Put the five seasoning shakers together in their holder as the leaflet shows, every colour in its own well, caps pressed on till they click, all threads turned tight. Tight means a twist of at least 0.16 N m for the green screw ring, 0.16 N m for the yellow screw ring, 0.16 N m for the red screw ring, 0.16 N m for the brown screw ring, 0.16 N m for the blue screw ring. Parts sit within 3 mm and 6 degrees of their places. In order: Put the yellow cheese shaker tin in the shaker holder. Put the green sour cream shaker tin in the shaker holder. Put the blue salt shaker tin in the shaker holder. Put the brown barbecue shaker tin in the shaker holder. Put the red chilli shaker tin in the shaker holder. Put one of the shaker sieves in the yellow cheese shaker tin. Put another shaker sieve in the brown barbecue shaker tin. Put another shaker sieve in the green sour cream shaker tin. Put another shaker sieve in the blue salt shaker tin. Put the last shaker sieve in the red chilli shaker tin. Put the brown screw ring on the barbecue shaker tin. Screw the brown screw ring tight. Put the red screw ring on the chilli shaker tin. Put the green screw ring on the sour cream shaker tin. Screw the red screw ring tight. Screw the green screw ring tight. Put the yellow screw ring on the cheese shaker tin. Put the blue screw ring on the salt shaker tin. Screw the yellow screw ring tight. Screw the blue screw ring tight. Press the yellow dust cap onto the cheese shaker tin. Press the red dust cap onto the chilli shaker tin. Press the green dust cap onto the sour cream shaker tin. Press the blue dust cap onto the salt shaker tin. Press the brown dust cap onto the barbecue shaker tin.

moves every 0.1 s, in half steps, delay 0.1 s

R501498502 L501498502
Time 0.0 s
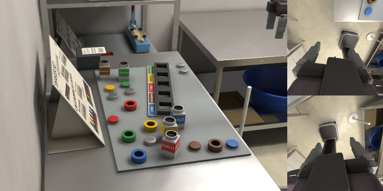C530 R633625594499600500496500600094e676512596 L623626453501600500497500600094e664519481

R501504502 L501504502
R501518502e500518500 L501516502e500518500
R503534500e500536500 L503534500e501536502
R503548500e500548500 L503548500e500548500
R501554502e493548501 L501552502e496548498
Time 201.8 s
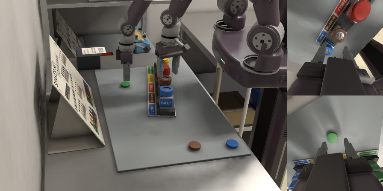C530 R486685606500600501498499600056e529573613 L529661568501600500589499545056e563545550

hold
hold
hold
hold
hold
R501498502
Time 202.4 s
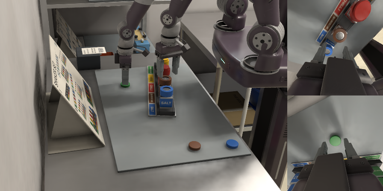C530 R484688604498600500496500600056e528575612 L529661568501600500589499545056e563545550

hold
hold
hold
R502514499
R502528499499500498500
R502528499
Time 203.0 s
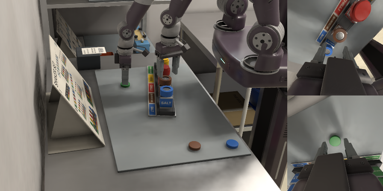C530 R484689605498600500496500600056e528576612 L529661568501600500589500545056e563545550

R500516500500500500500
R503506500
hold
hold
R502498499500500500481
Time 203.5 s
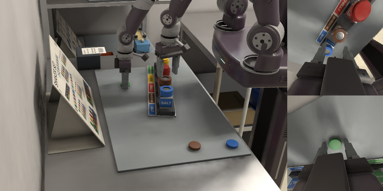C530 R485693605499600500496500600056e527579612 L529661568501600500589499545056e563545550

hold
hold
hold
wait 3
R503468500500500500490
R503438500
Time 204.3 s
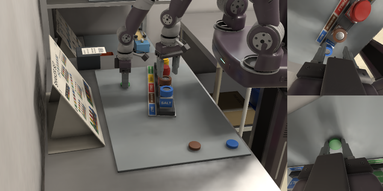C530 R484693604499600500496500600041e527579612 L529661568501600500589499545056e563545550

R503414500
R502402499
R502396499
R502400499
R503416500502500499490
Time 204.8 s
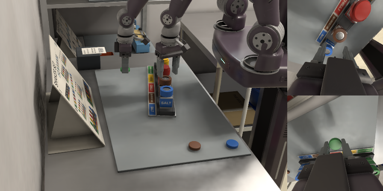C530 R484672604498600500496500600041e533564613 L529661568501600500589499545056e563545550

R503436500502500499490
R503466500502500499490
R502486499
hold
hold
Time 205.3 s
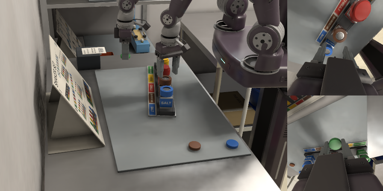C530 R485659605499600501496499600040e538556614 L529661568501600500589499545056e563545550

hold
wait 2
B499500500
B493497500
B482492500
B468487500
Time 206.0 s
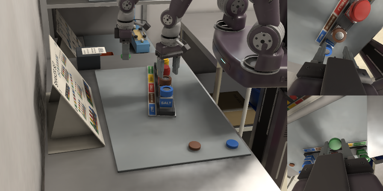C530 R486659605499600501496499600040e539556614 L530662568501600500589499545056e564545551

R509494505498500501500 B456482500
B448478500
R505498503 L504498502 B443476500
B442476500
B444477500
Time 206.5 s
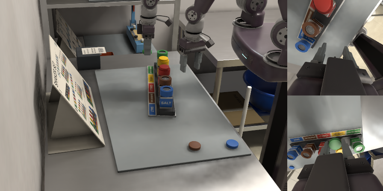C530 R511658618499600500496500600040e561556625 L555661581501600500589500545056e586545562

B451479500
B460483500
B471488500
B486494500
hold
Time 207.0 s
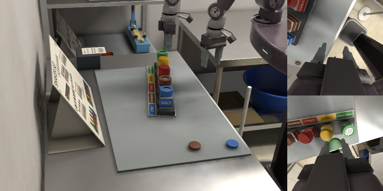C530 R532658629498600500496500600040e583556637 L576661592500600499589500545056e608545573

hold
hold
hold
hold
hold
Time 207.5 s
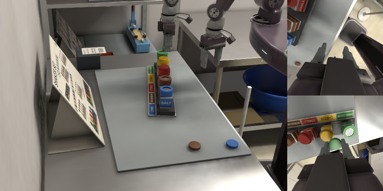C530 R531659628499600500496500600040e584556637 L575661591501600500589499545056e609545574

hold
hold
R497494515 L502496475500492500500
R492492535 L508494450500484500500
R488506554 L510504424500476500500
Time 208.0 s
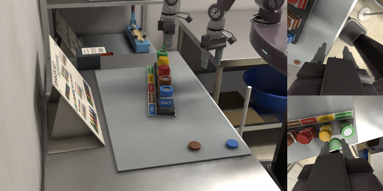C530 R530658630499600500496500600040e584556638 L575661588501600500588499548056e610545573

R482524564 L508518408498468501500
R485536551 L507528398498464501500
R491534530 L508530400498464501500
R499520511 L510528399497464500500
L511528397497464500500
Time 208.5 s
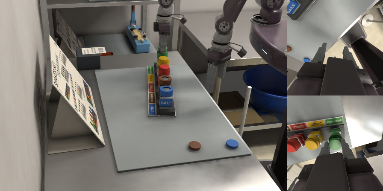C530 R527665642499600500496500600040e580561644 L577667564501600501570499571056e607545561

R503498500500500500500 L511528397498466501500
L510528399498466501500
L509528397497464500500
L508528400497464500500
L510530399496464501500
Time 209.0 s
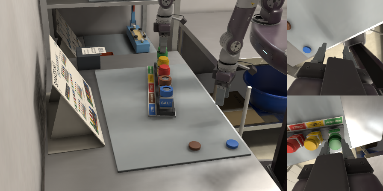C530 R527665642499600500496500600040e579562645 L579674538501600501544499590056e603550545

L509528397496464501500
L509528397497464500500
L510528399497464500500
L508530400497464500500
L508532406497466500500
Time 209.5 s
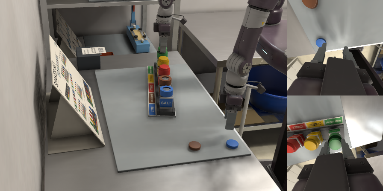C530 R527665642499600500496500600040e580561645 L581682513501600501513499599056e602558527

L508532428497474500500
L506528454496484501500
L502516480
hold
L500498500
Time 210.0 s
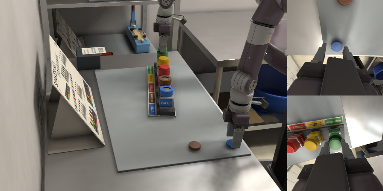C530 R527665642499600500496500600040e579561645 L583689499501600500497500600056e602566515

L502498499500500500500
hold
L501498502
hold
hold
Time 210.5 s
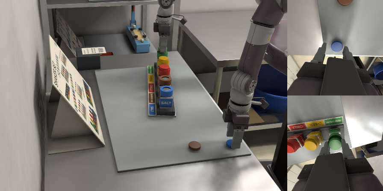C530 R527665642499600500496500600040e579562645 L583689499501600500497500600056e602566515

L503496503
R503498503
hold
L501498502
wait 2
R503500500 L503500503
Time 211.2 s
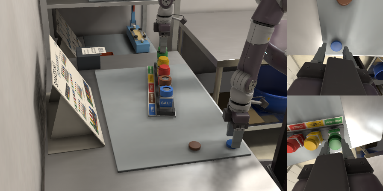C530 R527665642499600500496500600040e580561645 L583689500501600500497500600056e602566516

L504502507
R503502500498500501500 L503504510
R501504502 L502506509
R501508502 L503508503
R503510500 L501510502
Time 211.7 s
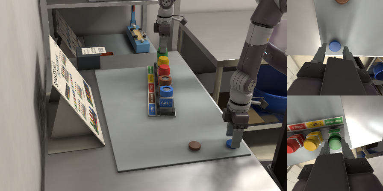C530 R527666642499600500496500600040e579562645 L583690501501600500497500600056e601566516

R503510500 L501510502
R501508502 L501510502
R501512502 L503510500
R503510500 L503506500
L501502502
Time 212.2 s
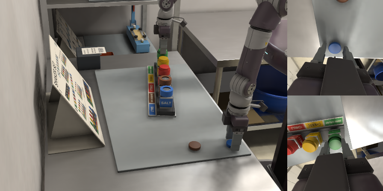C530 R527668642499600500496500600040e579563645 L583693501501600500497500600056e600569515

R502508499
hold
hold
R501498502500500500500
hold
hold
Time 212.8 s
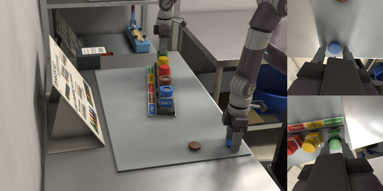C530 R527668642499600500496500600040e578563645 L583694501501600500497500600056e600569515

hold
R501500502498500501516 L503498500498500501481
hold
R501500502500500500500
R503498500
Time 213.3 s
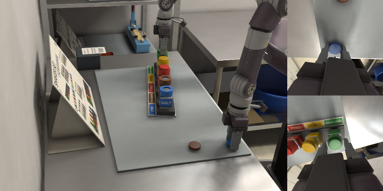C530 R527668642499600500496500600056e578563645 L583694501500600499497501600041e600569515

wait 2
R501498502
hold
L501498502
L501498502500500500490
R503488500 L495482509
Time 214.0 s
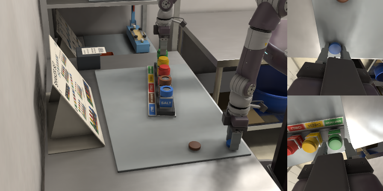C530 R527668642499600500496500600056e579563645 L583694501500600499497501600041e600569515

R503474500498500501500 L482460522
R503466500 L460446543
R504466502 L440444565
R501474502 L423444579503500500500
L415446585
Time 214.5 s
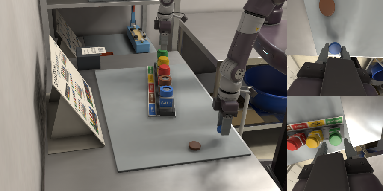C530 R527662642498600499496501600056e581559645 L573683511501600498497502600040e599562524

L416448584
L416448584
L419448584
L418448586
L418448586
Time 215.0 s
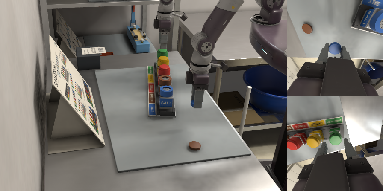C530 R527661642499600499496501600056e581559645 L551670532501600499497501600040e593557540

L419450584
L419462584
L421480580
L440504560
L467526532
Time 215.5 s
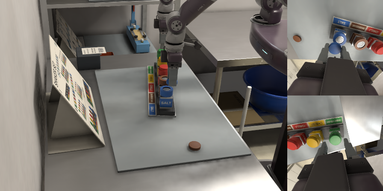C530 R527661642498600499496501600056e581559645 L530661553501600499497501600040e586560553

L490528510
hold
L503500500501500502500
hold
hold
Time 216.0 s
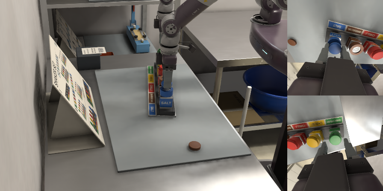C530 R527661642499600499496501600056e581559645 L527666555500600499497501600040e583565555

L500502497
L502506496
L503508495501500502500
L505506496
L502504499
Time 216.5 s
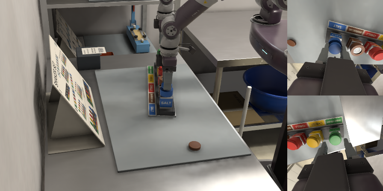C530 R527661642499600499496501600056e581559645 L527667554500600500497500600040e583566554

L502506499
L503508500
L503508500
L503508500
L502508499
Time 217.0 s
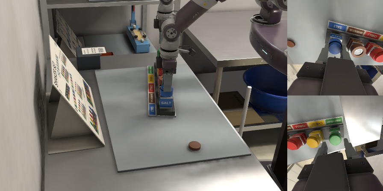C530 R527661642499600499496501600056e581559645 L528669554500600500497500600040e582567554

L502510499
L502512499
hold
hold
L500500500500500500500
hold
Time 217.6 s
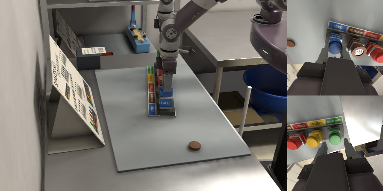C530 R527661642499600499496501600056e581559645 L528670554500600500497500600040e582568554

hold
hold
hold
L503498500500500500500
hold
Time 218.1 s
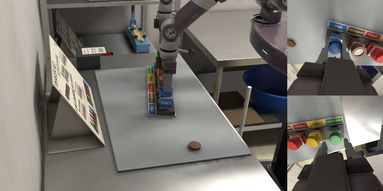C530 R527661642499600499496501600056e581559645 L528669554501600499496501600040e582568554

hold
hold
L502498499500500500516
hold
hold
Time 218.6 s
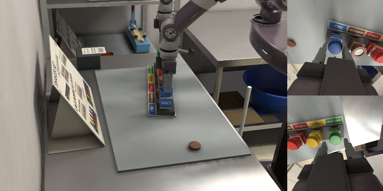C530 R527661642499600499496501600056e581559645 L527669554501600499496501600056e582567554

hold
L503492500501500502500
L504464499
L508442488503500500500
L522452451
L536478411500502500500
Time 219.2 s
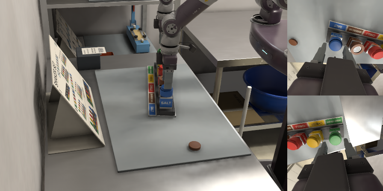C530 R526661642499600499496501600056e581559645 L528663553500600500496500600056e584563553

L542514390500504500500
L544538386500504500500
L545552385499504498500
L545552388499504498500
L547552387497504500500
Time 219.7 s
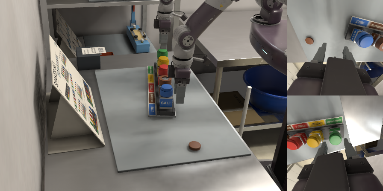C530 R527661642499600499496501600056e581559645 L538667527500600501499499600056e588561539

L545554388497504500500
L541562396497504500500
L536568411498504501500
L523562443
L512548474
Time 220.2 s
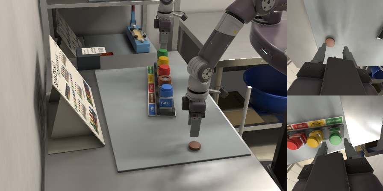C530 R527661642499600499496501600056e581559645 L549683500500600501503499600056e589572521

L505526493497500500500
L503508500
hold
hold
L500512503
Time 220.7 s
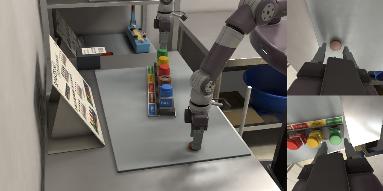C530 R527661642499600499496501600056e581559645 L550689497500600501503499600056e588577519

L498522504498502501500
L501524504
L503514503
L503506500
hold
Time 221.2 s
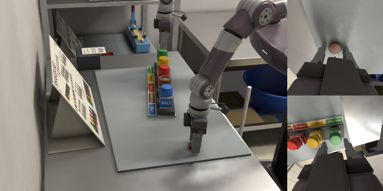C530 R526661642499600499496501600056e581559645 L550694498500600500504500600056e587580518

hold
L501498502500500500481
hold
hold
hold
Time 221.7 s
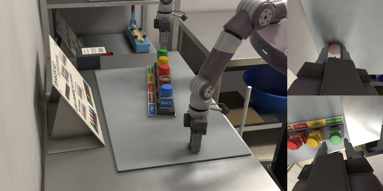C530 R527661642499600499496501600056e581559645 L550694498500600500504500600041e587581518

hold
hold
L501466504498500501490
L500434513
R504498502498500501500 L492414543
L484414578
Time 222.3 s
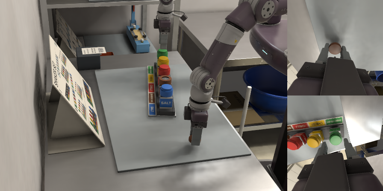C530 R527661642499600499496501600056e581559645 L549686499499600499504501600041e589575520

L476424606
L471438619
L468446625
L470448623
L471448625504498499500
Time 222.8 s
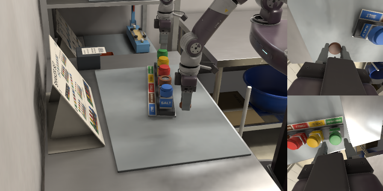C530 R527661642498600499496501600056e581559645 L541669527500600498504502600040e589561537

L471448625
L471448625
L471450625
L469452629
L470466623
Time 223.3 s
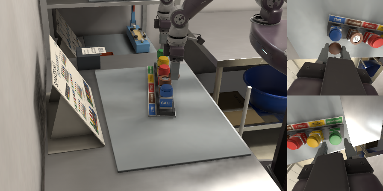C530 R527661642498600499496501600056e581559645 L533656558500600499503501600040e589556555

L476512600
L483558568
L491570536
L497556513
L501530502
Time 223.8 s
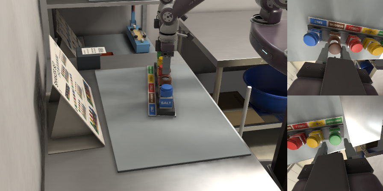C530 R527661642498600499496501600056e581559645 L528664577501600499503501600040e584565566

L504510499
hold
hold
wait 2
L500498497
L502498496
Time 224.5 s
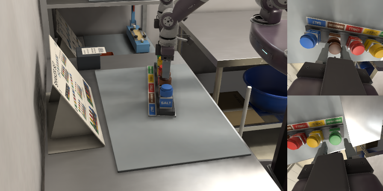C530 R527661642498600499496501600056e581559645 L528667577500600500503500600040e583567567

hold
hold
hold
L503500497
L503502495
L502504493
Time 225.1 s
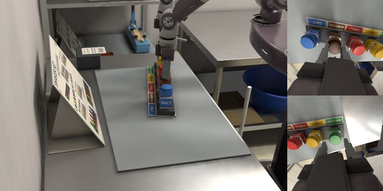C530 R527661642498600499496501600056e581559645 L528667577500600500503500600040e583567566

L502504496
L502504499
L502506499
L502508499
L502508499
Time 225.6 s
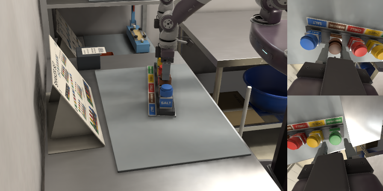C530 R527661642498600499496501600056e581559645 L528669576500600500503500600040e583568566

L503508500
L504510499
hold
hold
L502510499
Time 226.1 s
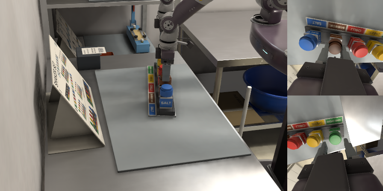C530 R527661642498600499496501600056e581559645 L528670576500600500503500600040e582569566

hold
hold
L502498499
hold
hold
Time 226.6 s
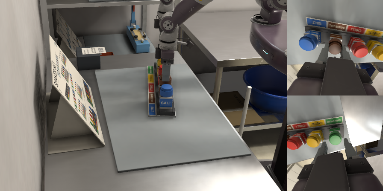C530 R527661642498600499496501600056e581559645 L528670576500600500503500600040e582569566

hold
L502500499500500500516
hold
hold
hold
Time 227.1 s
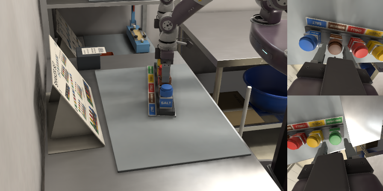C530 R527661642498600499496501600056e581559645 L527670576501600500503500600056e582569566

L503496500
R514482499 L512482498
R533460499500500500538 L525460495500500500538
R560450497 L546448490
R590458496500498500500 L569450487
R604466495502496499500 L585454484
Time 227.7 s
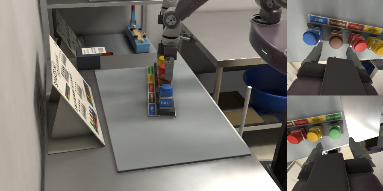C530 R533655642498600499496501600094e588552645 L532664575500600500503500600094e586562565

R607470495 L590456483
R593476496502498499500 L587460483
R576482497 L585460484
R546488499 L574466486
R520494499 L556474490
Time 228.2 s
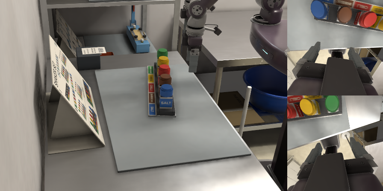C530 R557648641497600500494500600094e606539645 L554652571500600500503500600094e603545562

L533486493
L515494496
hold
hold
L503498500
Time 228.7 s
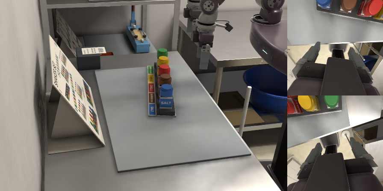C530 R559648641498600500494500600094e607539645 L561649570500600500503500600094e609541561

hold
R502498499
R502498496
hold
hold
